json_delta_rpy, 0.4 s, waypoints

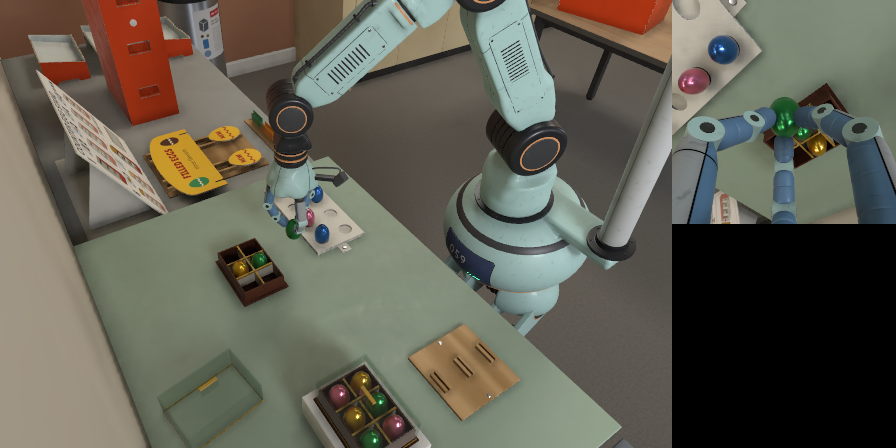R 406 -152 123, 0 0 -100, 94 35 0, 18, tips 0 -17 146, 16 10 146, -15 8 146. Base. Camera 759 506 800, -42 -61 -68, -84 55 3

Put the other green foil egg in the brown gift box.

{"arm": {"position": {"x": 105.2, "y": 18.7, "z": -13.2}, "rotation": {"roll": 0.0, "pitch": -0.6, "yaw": 0.5}, "grip": 0.03, "thumb": {"thumb_x": 0.0, "thumb_y": 7.9, "thumb_z": -3.6}, "index": {"index_x": -10.0, "index_y": -7.0, "index_z": -5.0}, "middle": {"middle_x": 9.9, "middle_y": -4.9, "middle_z": -4.9}}}
